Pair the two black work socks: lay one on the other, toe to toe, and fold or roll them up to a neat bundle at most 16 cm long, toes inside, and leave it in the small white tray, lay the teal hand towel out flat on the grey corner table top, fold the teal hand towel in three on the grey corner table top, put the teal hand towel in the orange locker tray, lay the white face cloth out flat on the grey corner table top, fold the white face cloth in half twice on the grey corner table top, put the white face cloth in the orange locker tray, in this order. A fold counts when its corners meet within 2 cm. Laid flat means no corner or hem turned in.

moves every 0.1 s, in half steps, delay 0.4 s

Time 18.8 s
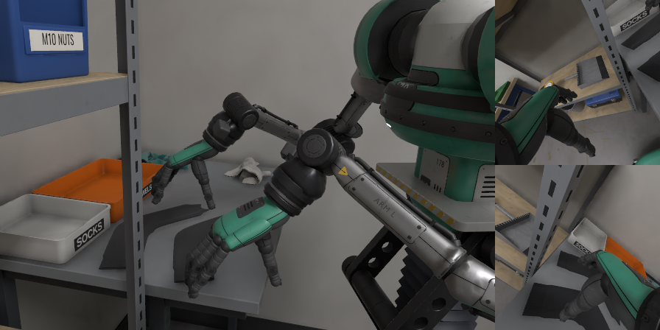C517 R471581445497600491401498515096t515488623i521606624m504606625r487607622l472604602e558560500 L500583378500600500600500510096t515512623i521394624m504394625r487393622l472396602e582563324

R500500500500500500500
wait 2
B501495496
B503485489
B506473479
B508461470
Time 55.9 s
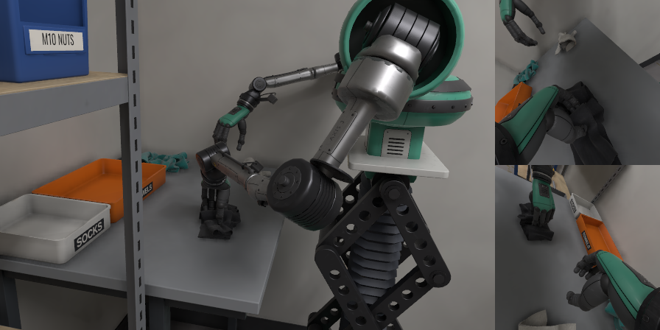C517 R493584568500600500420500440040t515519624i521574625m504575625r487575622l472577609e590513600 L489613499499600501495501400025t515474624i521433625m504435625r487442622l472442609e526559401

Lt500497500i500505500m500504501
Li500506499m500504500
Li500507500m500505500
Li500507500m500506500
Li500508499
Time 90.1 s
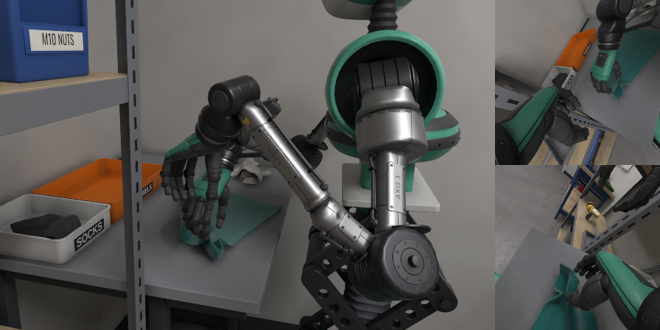C517 R486600458500600500452500412044t515517625i521576626m504577625r487577621l472579609e546579540 L481569420500600500567500426044t515483624i521423625m504423625r488423622l472421609e554574375

R485478615500518498500 L505518522500508500500
R485484617500518500500 L507520528500508500500
R484490619500518500500 L508522536500508500500
R482498619500516500500 L510524545500508500500
R483504617500516502500 L510524549500508500500
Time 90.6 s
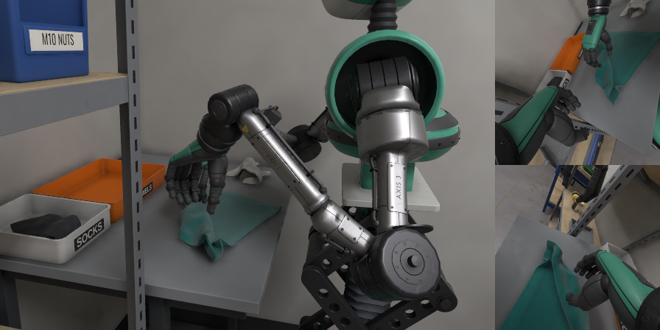C517 R482590487500600500438500421044t515517625i521576626m504577625r487577621l472579609e552574563 L483574426500600500562500421044t515483624i521423625m504423625r488423622l472421609e555574376

R483506617498514502500 L512524549500508500500
R482506619498514502500 L512524549500508500500
R480506619500516502500 L512524549500510500500
R483504617500516502500 L510522550500510502500e493510514
R483504617498516502500 L510524550502508502500e493512518
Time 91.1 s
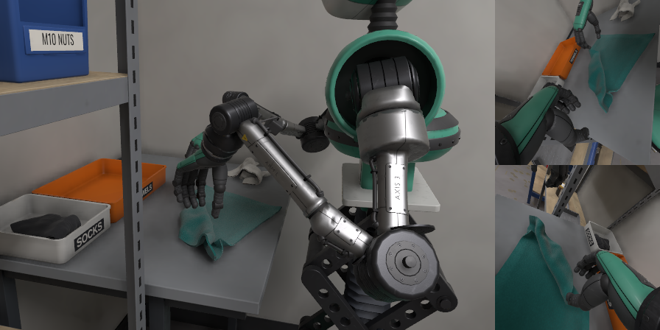C517 R478588517499600499427498431044t515517625i521576626m504577625r487577621l472579609e563569577 L485580437501600499556499417044t515483624i521423625m504423625r488423622l472421609e555575377

R483506617498516502500 L512524551502508500500e493512518
R483506617500516500500 L512524549500508500500
R486504591500512500500 L508518538500508500500
R494502548 L505510520
hold
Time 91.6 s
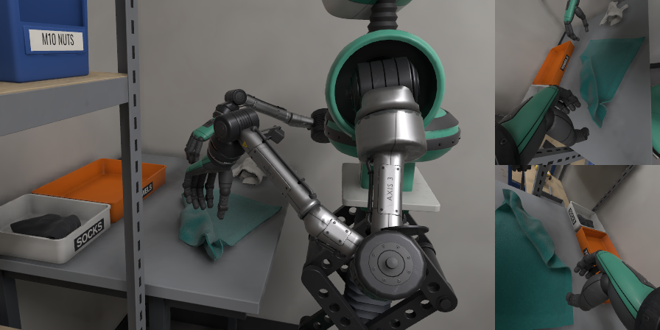C517 R474589544497600497420496441044t515517625i521576626m504577625r487577621l472579609e571564584 L487585448500600499550500413044t515483624i521423625m504423625r488423622l472421609e554577379

hold
R500500498
hold
hold
L502498500
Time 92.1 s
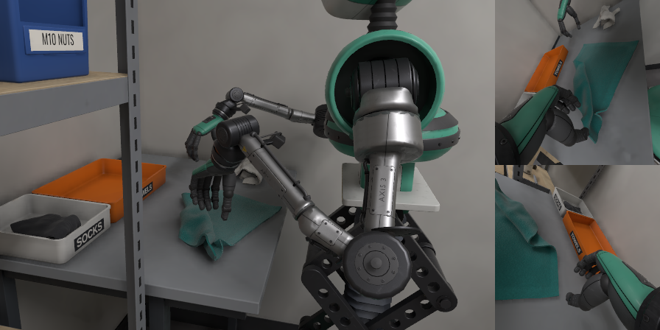C517 R471590562496600497415495447044t515517625i521576626m504577625r487577621l472579609e573561587 L489589456500600499546499411044t515483624i521423625m504423625r488423622l472421609e552578381

hold
hold
hold
R533504477500494500500t500499500i500501500r500501500l500501500 L498506498500512500500
R568510453500488500500 L496512496500526500500
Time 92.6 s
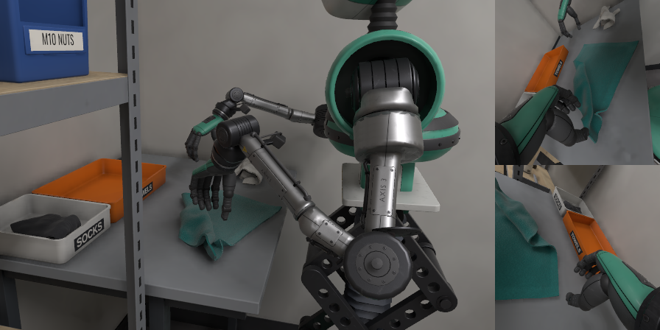C517 R471590562496600497415495447044t515517625i521576626m504577625r487577621l472579609e573562587 L490589456500600500546500411044t515483624i521423625m504423625r488423622l472421609e552578381

R589514440502484500500e572496509 L494514494500534500500
R589512440500482500500 L496514492502534500500
R587512440500482500500 L496516494502534498500
R585514440500484498500 L494516494500534498500
R585514442500484498500 L494514494500534500500
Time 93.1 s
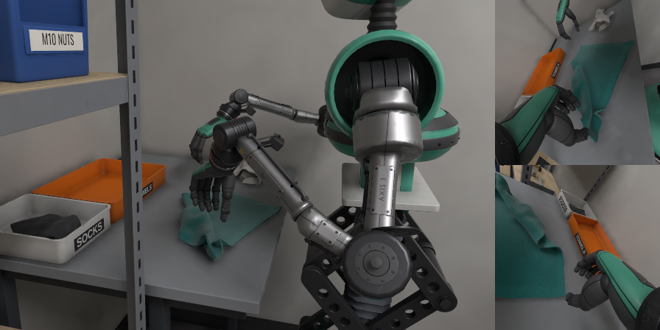C517 R477591558496600497417495444045t515517625i521577626m504577625r487577621l472579609e578561588 L489590455500600499538499408044t515483624i521423625m504423625r488423622l472421609e551577380

R587514442500484498500 L494514494500532500500
R587514440500482498500 L494514496500532500500
R581514444500484498500e548484494 L494514496500532500500
R552508464500490498500 L496508496500520500500
L500504498500508500500
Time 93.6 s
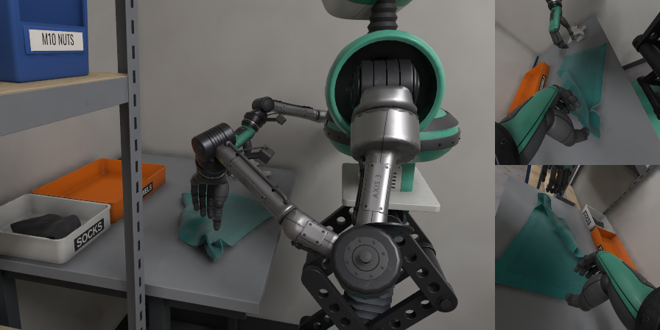C517 R500595542497600498426496432046t515516625i521577626m504577625r487578621l472579609e595557589 L488594454500600500509500400044t515483624i521423625m504423625r488423622l472421609e546575378

L500500500
hold
R500500500
hold
R511512482500494500500 L500514500500502500500
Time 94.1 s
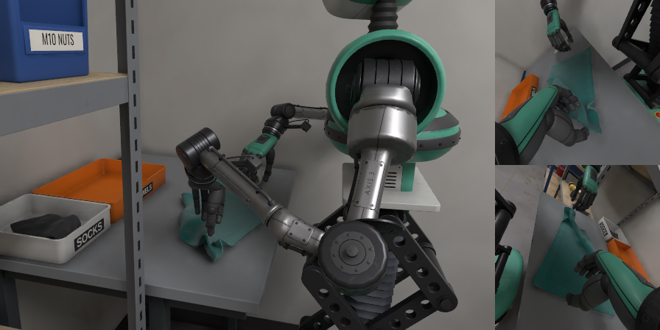C517 R515597531498600497434497425046t515516625i521577626m504577625r487578621l472579609e605554589 L487597453500600500488500401044t515483624i521423625m504423625r488423622l472421609e541574378

R528534449500486500500 L500542504500508500500e506510508
R537552434500482500500 L500562504500510498500e509512512
R533556443500486500500 L500564504500510500500e510512510
R522554467500490500500 L500558500
R511554484 L500556500
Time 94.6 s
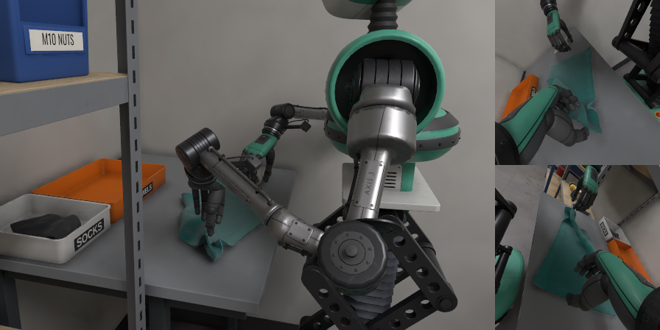C517 R517599529498600497436497423046t515516625i521577626m504577625r487578621l472579609e605555588 L487599453500600500487500401044t515483624i521423625m504423625r488423622l472421609e542574379

R504540496 L500540500500500500500
R500520500 L500520500
Rm500501500 L500514498
Lm500499502
Lr500498500
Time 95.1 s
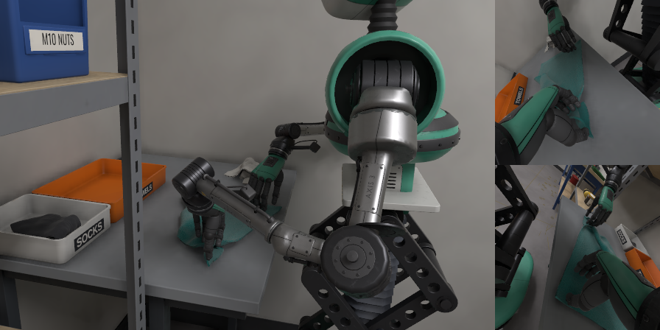C517 R522612519499600497443497418046t515516625i521577626m504577625r487578621l472579609e606560584 L487613453500600500481500402044t515483624i521423625m504423625r488423622l472421609e544576380

Rt501505500i500494500m500495500r500495500l500494500 Lt500495500i500504501m500502502r500505500l500505500
L500510498m500503501
Ri500494500m500495500r500495500l500494500 Lt500495500i500505500m500503501l500505500
Rt500505500i500494500m500495500r500495500l500494500 L498510496t500496500i500506499m500503501r500505500l500505500
Ri500494500m500495500r500495500l500494500 Lt500496500i500506500r500505500l500505500
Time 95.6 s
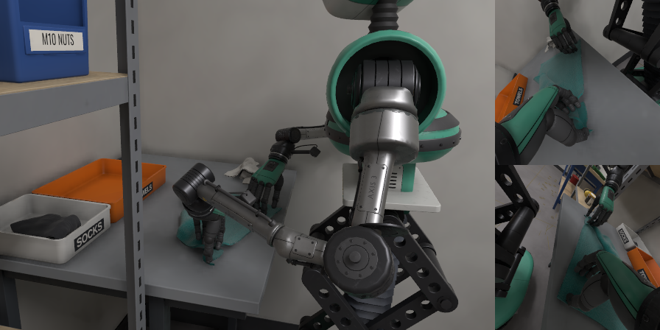C517 R523614519498600497443497418045t515516624i521576626m504576625r487576621l472578609e606561584 L487614454499600502481501402041t515482624i521426625m504425624r488425621l472423609e545577380

Rt500505500i500493500m500495500r500495500l500495500 Lt500496500m500502501r500505500l500505500
Rt500505500i500493500m500495500r500495500l500495500 Lt500496500i500505500m500502501r500505500l500505500
Rt500506500i500493499m500495500r500495500l500495500 Lt500496500i500506500m500502502r500505500l500505500
Rt500506500i500492499m500495500r500495500l500495500 Lt499495500i500506500m500502502r500506500l500505500
Rt501506500i500493500m500495500r500495500l500495500 Lt499495500i500506500m500502502r500506500l500506500
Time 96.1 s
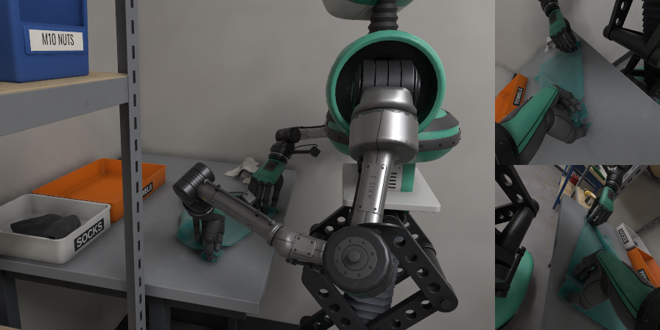C517 R523614519498600497443497418033t515520625i521568626m504568625r487568621l472568609e606561584 L487614454499600501481501402029t515476624i521434626m504430624r487431622l472431609e544577380

Rt501507500m500495500r500495500l500495500 Lt500495500i500507500m500503501r500507499l500505500
Rt501507499i500493499m500495500r500495500l500495500 Lt500494500i500507500m500498501r500507499l501506500
Rt500507500i500491499m500495500r500495500l500495500 L498510494t500494500i500507500r500507499l501506500
Rt500506500i500496499m500495500r500495500l500495500 Lt500493499i500508498r500502499l500506500
Rt500505500m500494500r500495500l500495500 Lt500492499l500505500
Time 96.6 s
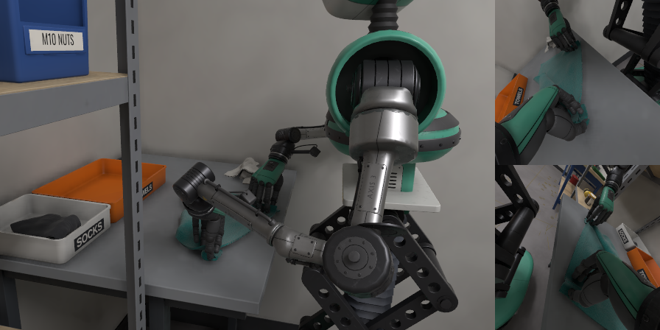C517 R522613519498600497443496418017t515528625i521560626m504560625r487560622l472560609e606561584 L487614454499600501481501402017t515470625i521443626m504433624r487437622l472440609e544577380

Rt500507500m500494500r500495500l501495500 Lt500496499i500503499r501503499
Rt500508499i500498499m500493499r500495500l501496500 Lt502483494i499506497m500503500r501503499l500498500
Rt500509499m500493499r500495500 Lt503470487i498512494m500507499r501505498
Rt502518494i500490497m500494497 Lt505463480i498516491m500510497r501507498
Rt504531486i499482493m501490494 Lr501505498
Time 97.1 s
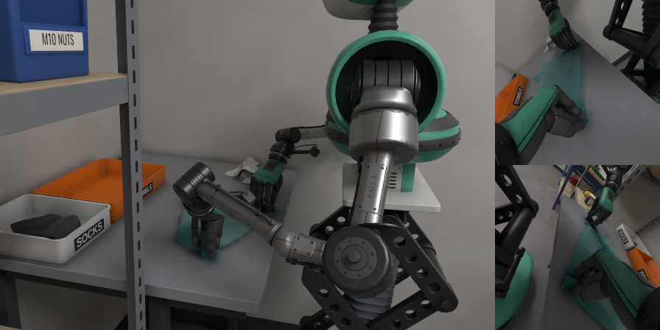C517 R522613518498600497443496418007t515534625i521557626m504554626r487552622l472552609e606561584 L487614454499600501481501402007t515466625i521455624m504432624r487438622l472448609e544577380

Rt506541478i498476490m501486493 Lt506468483m501508498
Ri498478490m501487493 Lr500505498
Lr500504499
Rt507541478i498478490m504487493 Li497518490l500501500
hold
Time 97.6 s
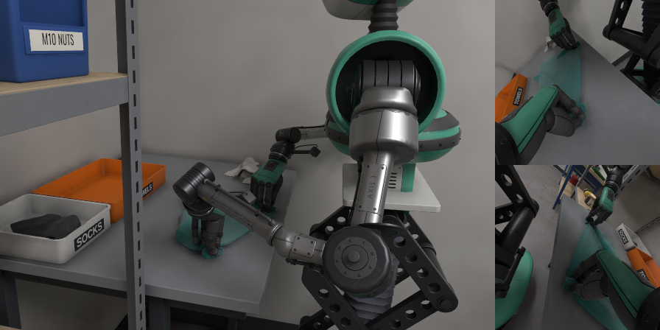C517 R522613519498600497443496418000t514537625i521553626m503552626r487547622l473549609e606561584 L487614454499600501481501402000t512457622i521454624m504434624r488439621l472445609e544577380

R490492510 L496494500
R475466521t507542478 L490470508r501505498
R461444528m504486493 L483446513t508476486m500508498
R455432530 L479432517
R457434530i497478489 L481430517m500509497
R456434532 L481434519
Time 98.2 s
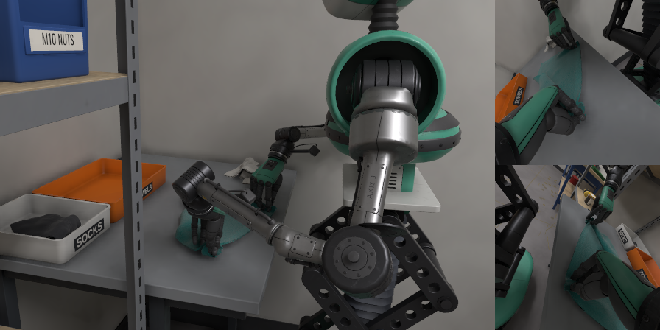C517 R522612520499600497443497418000t514537625i522552626m501551626r487547622l473549609e606560584 L487613454500600500481500402000t511451620i521457623m504434624r488441621l472446609e544576380

R452432538500504502500e464498508 L475432523500492500500
R442428547500510504500 L465428528502478504500e461500530
R435426555502514504500 L458424536504468506500
R433424561502514504500 L456424540504462506500
R431424563502514506500 L454426540504462506500
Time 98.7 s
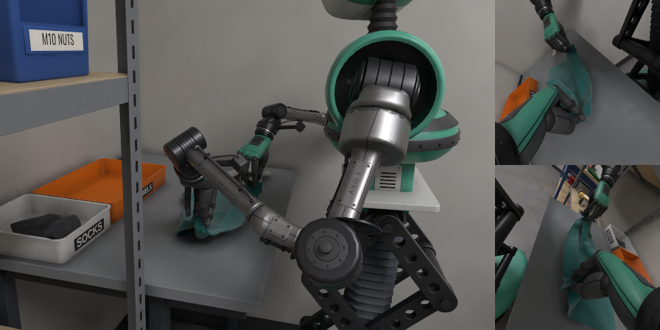C517 R511596527499600498443497418000t514537625i522553626m501551626r487547622l473549609e597558588 L482597458500600500481500402000t511451620i521458623m503434624r488442620l472446609e534575383

R431426563502516506500 L452426540504462506500
R431428563504516506500 L452426540504462508500
R431426563504516506500 L452426542504460508500
R435422561504516508500 L454422540506462510500e452480550
R443416561501516512500 L456418540507468512500
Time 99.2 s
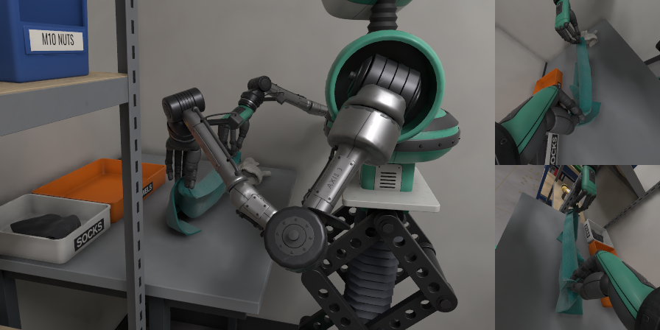C517 R492575544494600499433495426000t514538625i522552626m501551627r487547622l473549609e583556591 L469576469495600501514502401000t511450620i521458622m503434624r488442620l472446609e520574394

R453412562501518516500t507542478 L458412540509472516500
R461408560503518520500 L458406540509474520500
R465404558503520522500 L460404540509476520500r500501500
R465402558503520524500 L462404540509478522500
R472424545501516520500 L470424533507482518500t508482490
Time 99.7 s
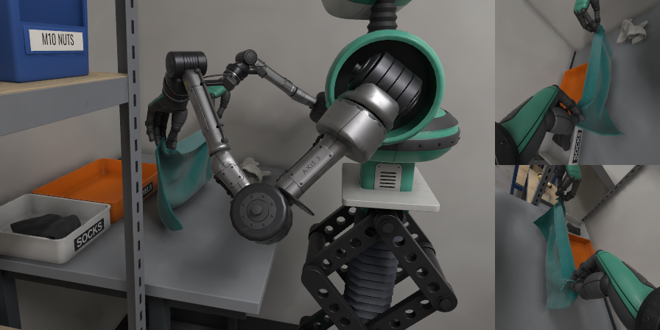C517 R477557558487599502425492435000t513538625i522552626m501551627r487547622l473549609e572552593 L458558478487599503540508409000t511449619i521458622m503434624r488443620l472446609e510569404

R485460523 L485460517506490510500t504513507i501494503m500498503r499498502l500503500
L496490504t504511506i500491503m500501502r499501502l500501500
Lt504508505m500502502r500503501
Li500495502m500505500r500505500
Lm500505500r500504500
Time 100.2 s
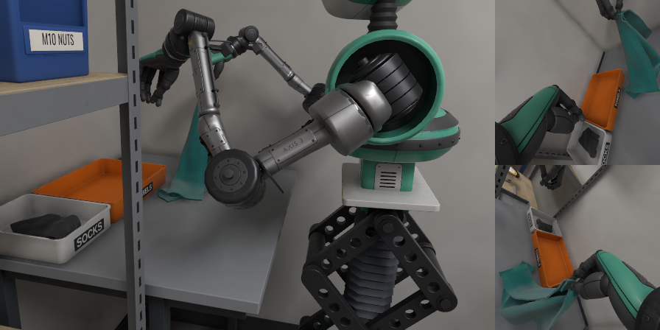C517 R469535572471595507418479447000t513538625i522552626m501552627r487547622l473549609e566546594 L449536488470595506554522419000t511446618i521458622m504439623r488444620l472447609e498559415

Lt504506502m500506499r500503500
Li501496501m501507499
Lm501507499
Lt504502501i501497501m500503499
Lt504501500
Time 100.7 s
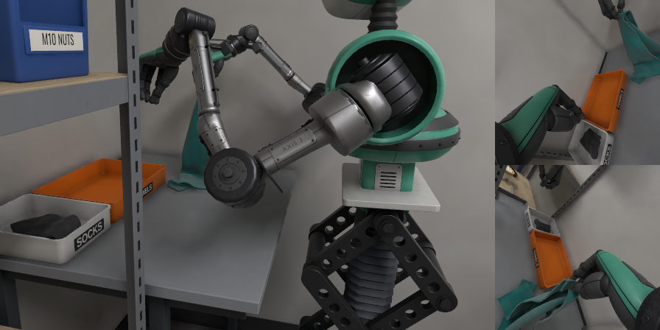C517 R468535572470595507418478447000t513538625i522552626m501552627r487547622l473549609e566545594 L449535488470595507554523419000t510452622i521453624m503442626r487448622l472447609e498558415

hold
Lt503501500i501496501
Lt503500500
Li502496501
Lt503500500
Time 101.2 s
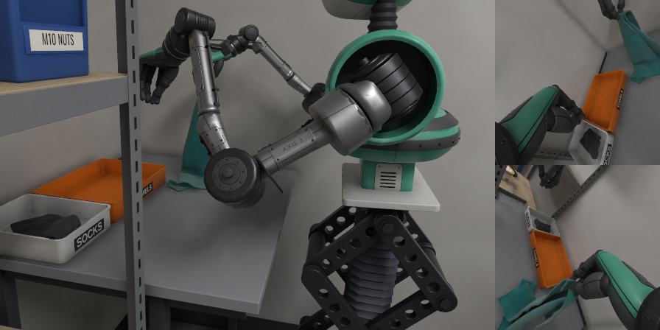C517 R468535572470595507418478447000t513538625i522552626m501552627r487547622l473549609e566545594 L449535488470595507554523419000t510454622i521454624m503444626r488449622l472447609e498558415

hold
Lm501503499
hold
Lt502500500
hold
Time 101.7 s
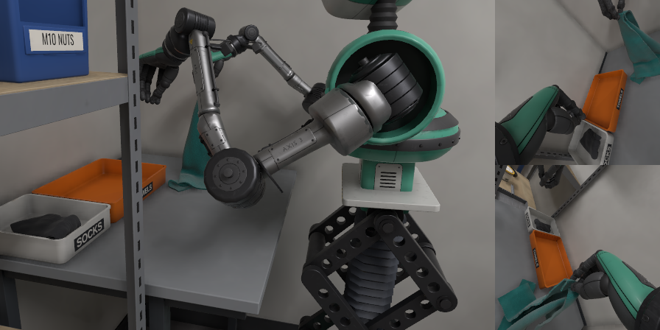C517 R468535572470595507418478447000t513538625i522552626m501552627r487547622l473549609e566545594 L449535488470595507554523419000t510454622i522455624m503444626r488449622l472447609e498558415

hold
Lt502500500
Li502495502
hold
hold
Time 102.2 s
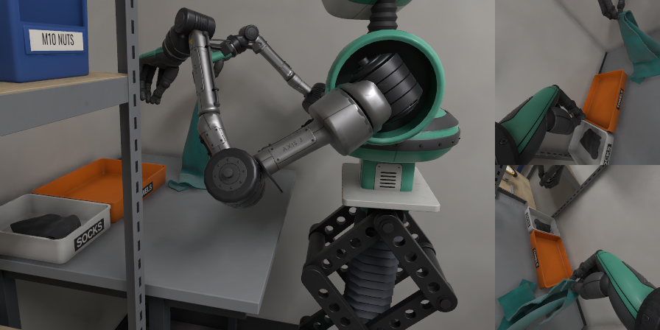C517 R468535572470595507418478447000t513538625i522552626m501552627r487547622l473549609e566545594 L449535488470595507554523419000t510454622i522455624m504445626r488449622l472447609e498558415

hold
hold
hold
Li499500500
hold
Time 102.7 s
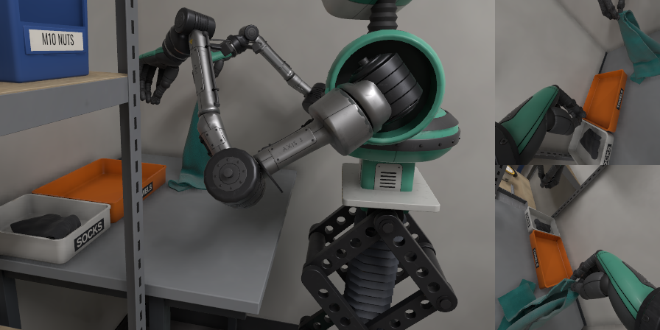C517 R468535572470595507418478447000t513538625i522552626m501552627r487547622l473549609e566545594 L449535488470595507554523419000t511455622i524451625m504445626r488449622l472447609e498558415

Lt500498500
Li500501500
hold
hold
Li499501500
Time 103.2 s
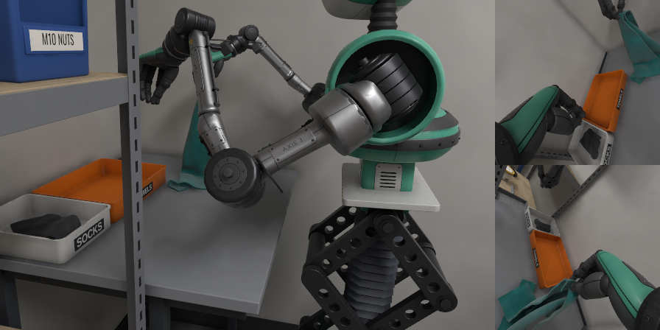C517 R468535572470595507418478447000t513538625i522552626m501552627r487547622l473549609e566545594 L449535488470595507554523419000t512455622i523450626m504445626r488449622l472447609e498558415

hold
hold
hold
hold
hold
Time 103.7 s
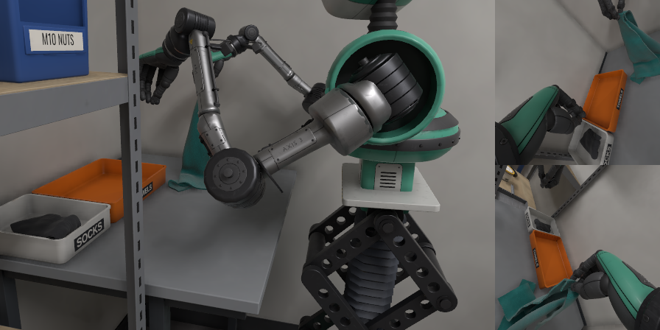C517 R468535572470595507418478447000t513538625i522552626m501552627r487547622l473549609e566545594 L449535488470595507554523419000t511455623i523451625m504445626r488449622l472447609e498558415

hold
hold
Lt501498500
hold
hold
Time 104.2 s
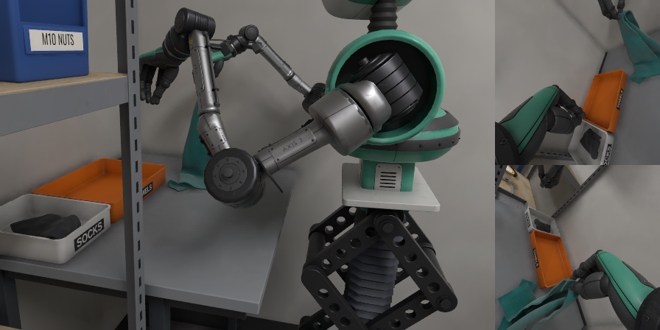C517 R468535572470595507418478447000t513538625i522552626m501552627r487547622l473549609e566545594 L449535488470595507554523419000t511455623i522452625m504445626r488449622l472447609e498558415

hold
hold
hold
hold
hold
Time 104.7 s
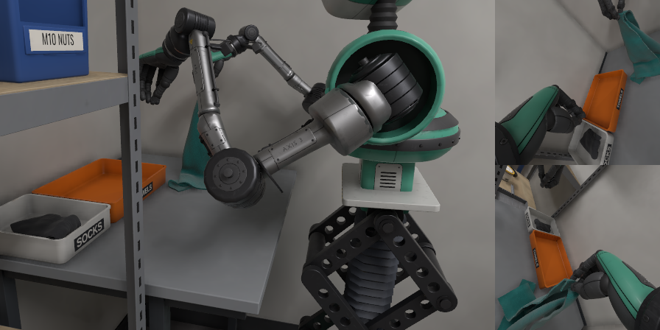C517 R468535572470595507418478447000t513538625i522552626m501552627r487547622l473549609e566545594 L449535488470595507554523419000t511455623i522452625m504445626r488449622l472447609e498558415

Li499500500m500502499
hold
Lt502498500
hold
hold
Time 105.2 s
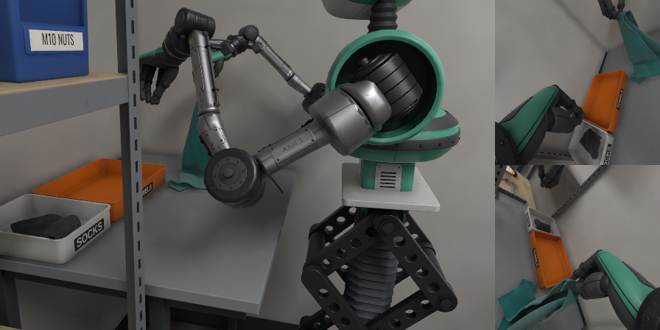C517 R468535572470595507418478447000t513538625i522552626m501552627r487547622l473549609e566545594 L449535488470595507554523419000t511455623i522451625m504445626r488449622l472447609e498558415

R502500510 L515530529498508496500t502501500i500499500m500500499r500498500l500498500
R503502518 L527560559496516490500t501511501i501490502m500492500r500491500l499493501
R503504524 L536578578497520486500t501522501i501481501m500487500r500480501l500480500
R503504524 L536576578497520488500t501524501i501477501m500484500r500484500l500481500
R501504524 L536576578497520488500t501515500i499484499m500488499l501486499
R501502524 L535574576497520488500i499491498r500493499l501493499e505508518
R503502524 L535576576497520488500t501502500i499497499e499500512
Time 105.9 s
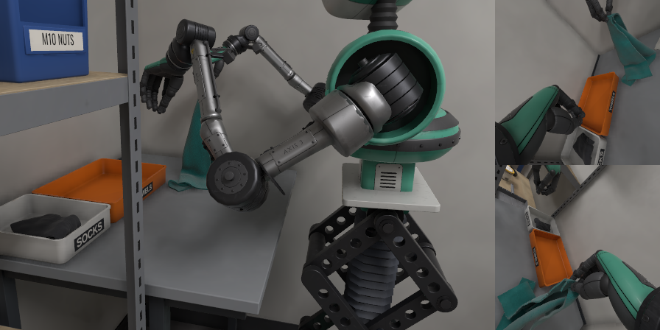C517 R469535574470595507418478447000t513538625i522552626m501552627r487547622l473549609e566545595 L452543495475596507549519415002t511461624i522447626m504440626r487443622l471442610e499560417

R503504524 L533574574499520488500t501501500r500496500e494492510
R503504522 L532574580499518488500t501501500e491486518
R503504522498502500500 L530572579496516490500t501500500e491484528
R503506522496504498500 L526572583496516492500t501500500e498492546
R503508522494504498500 L524572585496516494500t501500500
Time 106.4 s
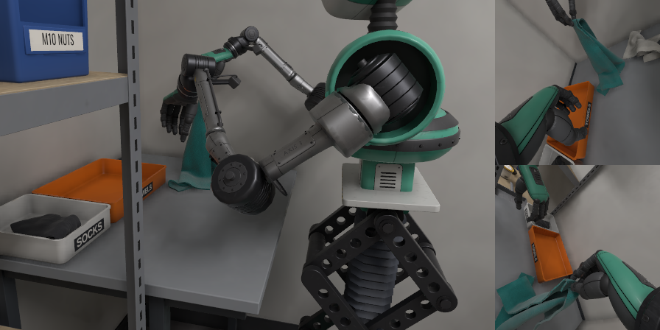C517 R469537581470595507418478447000t513538625i522552626m501552627r487547622l473549609e568545595 L463565517488599507534510406040t513481624i521426626m504425625r487426621l473423609e501563424

R501506522492504498500 L522572587496516494500t501500500
R501506524492504500500 L522570589496514494500
R503506522494506500500 L522568589496514494500e505470572
R503506520494506498500 L520564583496514496500e497456566
R501502512 L510540550e494464542
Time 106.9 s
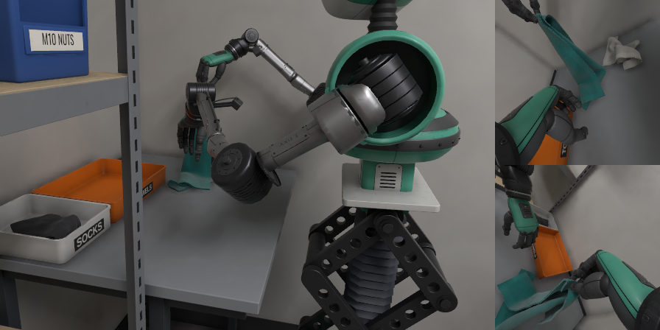C517 R470538586471596505417478449000t513538625i522552626m501552627r487547622l473549609e570545595 L470582536496600503522504403040t514481624i521426626m504425625r487425622l473423609e501561433

L503516520500502500500e499488516
hold
hold
hold
hold
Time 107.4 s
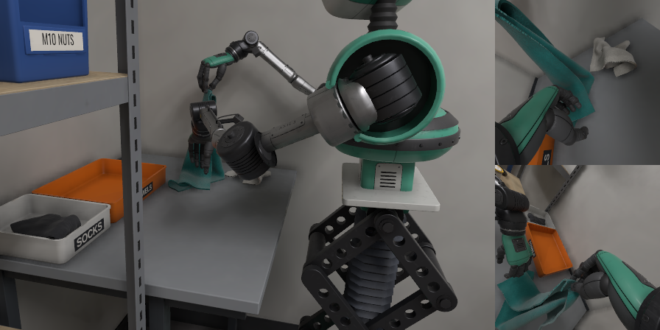C517 R470539591473596501415476453000t513538625i522552626m501552627r487547622l473549609e570545596 L474597554500600499512499401040t515481624i521426626m504425625r487425622l473423609e502555450

hold
hold
hold
hold
R502500500
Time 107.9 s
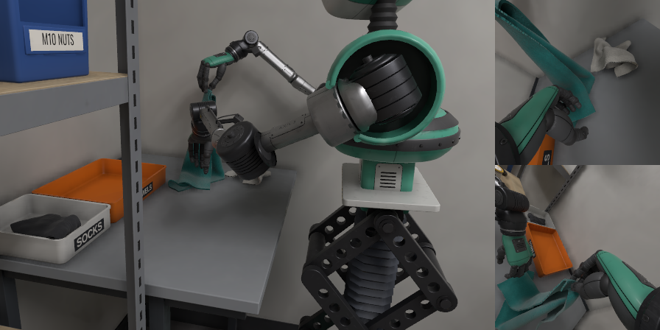C517 R470539591473596501415476453000t513538625i522552626m501552627r487547622l473549609e570545596 L474596554500600500512500401040t515481624i521426626m504425625r487425622l473423609e502554450

hold
hold
hold
hold
hold
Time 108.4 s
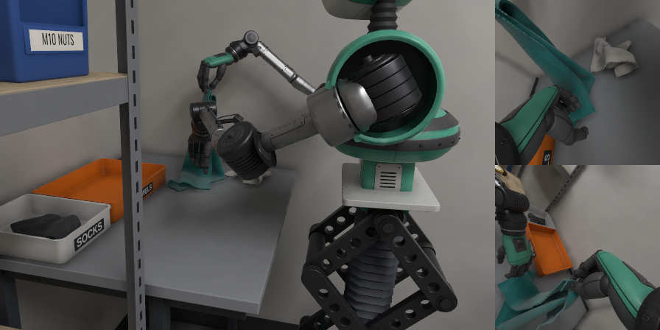C517 R470539591473596501415476453000t513538625i522552626m501552627r487547622l473549609e571546596 L474596554500600500512500401040t515481624i521426626m504425625r487425622l473423609e502554450

hold
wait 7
L500504504
L498526534504492506500e503486524
L499552566506486510500e510472549
L499564568505484512500e517470559
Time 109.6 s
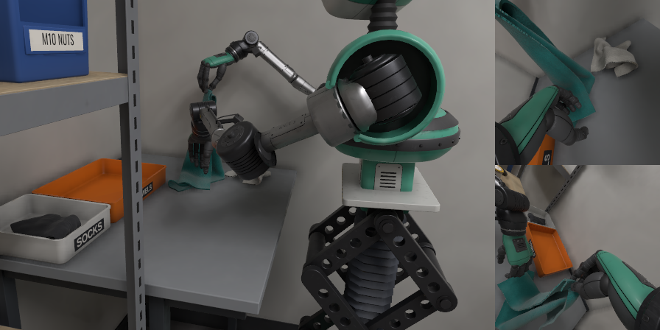C517 R470539591473596501415476453000t513538625i522552626m501552627r487547622l473549609e571546596 L474596554500600500512500401040t515481624i521426626m504425625r487425622l473423609e502554450

L498564552506488510500e522478553
R500498500 L499558528e520488535
L500550510e515496523
L500530500
hold
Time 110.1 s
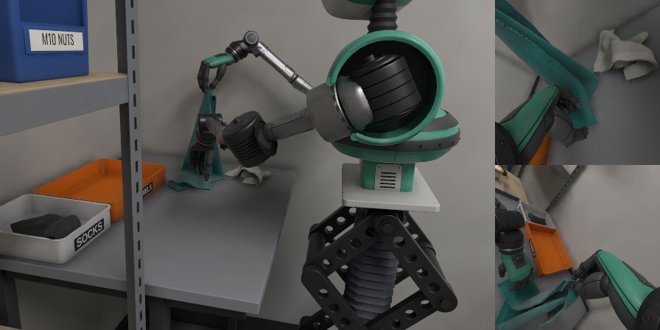C517 R470539591473596501415476453000t513538625i522552626m501552627r487547622l473549609e571546596 L473607565494600502520503402040t515481624i521426626m504425625r487425622l473423609e504550458

Li500499500
L498510498498498500500i500499500m500500501
hold
hold
Lt501500500i500498500
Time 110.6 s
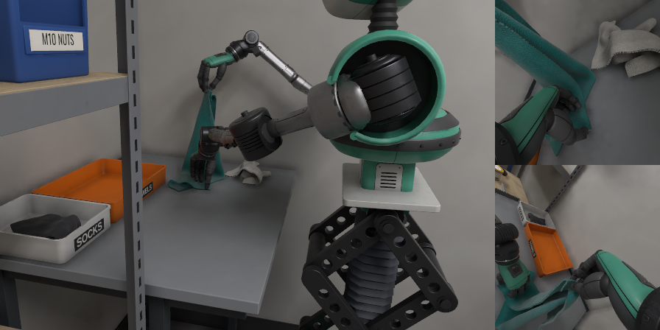C517 R470539591473596501415476453000t513538625i522552626m501552627r487547622l473549609e570546596 L473614567492600504522506403039t515481624i521427625m504426625r487425622l473423609e507549464

hold
Li500498501
Lt500495500i500503501m500505500r500505500l500505500
hold
L498508496t500495500i500505500m500505500r500505500l500505500
L500508496t500496500i500506500m500505500r500505500l500505500
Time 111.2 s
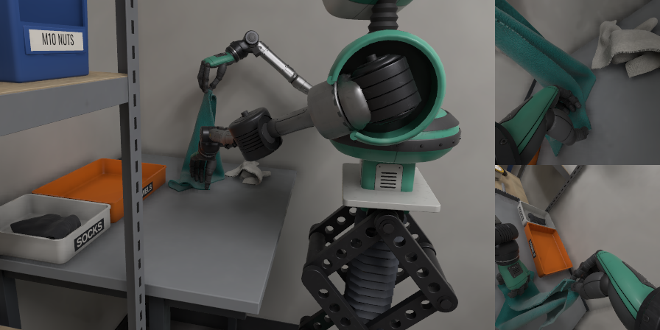C517 R470539591473596501415476453000t513538625i522552626m501552627r487547622l473549609e570546596 L473614567492600504522506403039t515481624i521427625m504426625r487425622l473423609e507549464

Lt500496500i500506500m500505500r500505500l500505500
Lt500496500i500506500m500505500r500505500l500505500
Lt500496500i500506500m500506500r500505500l500505500
Lt500495500i500506500m500506500r500505500l500505500
Lt500495500i500507500m500506500r500505500l500505500
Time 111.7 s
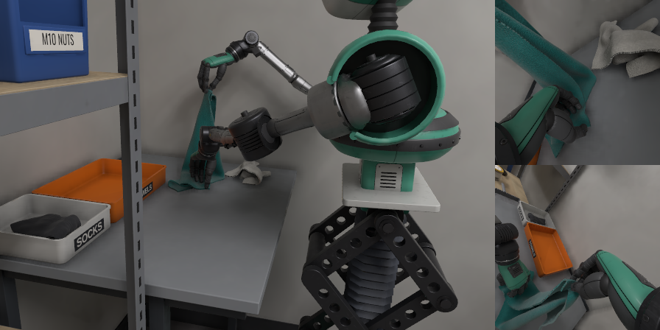C517 R470539591473596501415476453000t513538625i522552626m501552627r487547622l473549609e570546596 L473614568492600505522506403029t515475624i521430626m504431625r487432622l472429609e507549464

Lt500495500i500507500m500506500r500505500l500505500
Lt500495500i500507500m500506500r500505500l500505500
Lt500495499i500508499m500506499r500505500l500505500
Lt500494500i500508499m500507499r500505500l500505500
Lt500494500i500502499m500506499r500505500l500505500
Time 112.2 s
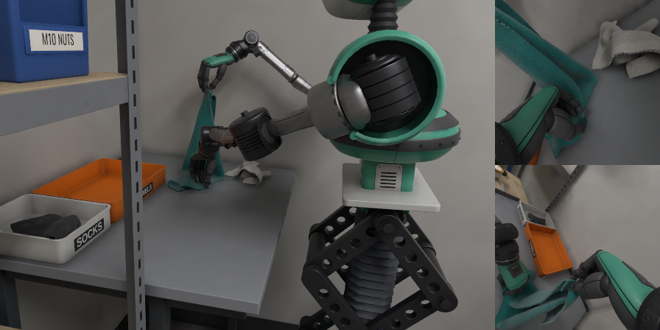C517 R470539591473596501415476453000t513538625i522552626m501552627r487547622l473549609e570546596 L473614568492600505522506403014t515469625i521439626m504439626r487440622l472439609e507548464

Lt500493500m500506500r500506500l500505500
Lt500498499m500506500r500506500l500505500
Lt500496498i500503499m500504499
Lt502480494i499510497m501505497
Lt504466486i499517493m501508495
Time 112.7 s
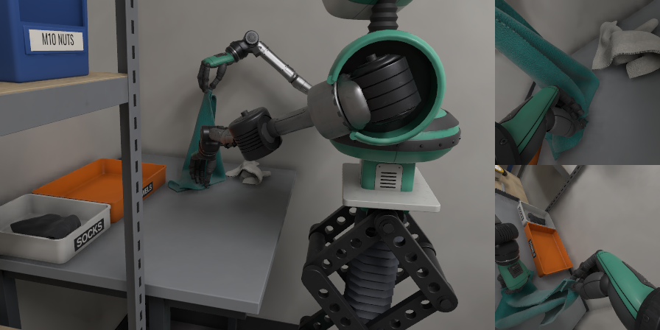C517 R470539591473596501415476453000t513538625i522552626m501552627r487547622l473549609e570546596 L473614568492600504522506403004t515465626i521444626m504447626r487448622l472447609e507548464

Lt506458479i498522490m501511494
hold
hold
Li496522490
Lt505461478
